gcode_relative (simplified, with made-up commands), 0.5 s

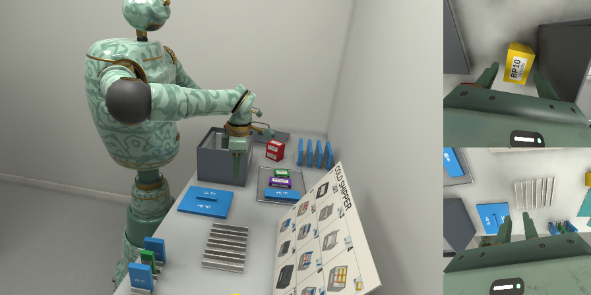R 399 -332 1092, -1 -1 -100, 2 -100 1, 24. L 415 233 960, -1 -1 -100, -53 -85 1, 74. Base. Camera 402 -1016 1498, -6 90 -44, 100 8 2

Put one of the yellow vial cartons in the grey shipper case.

T2 G91 G1 X0.0 Y-0.1 Z-9.5 A0.1 B-0.3 C0.5 S74.0
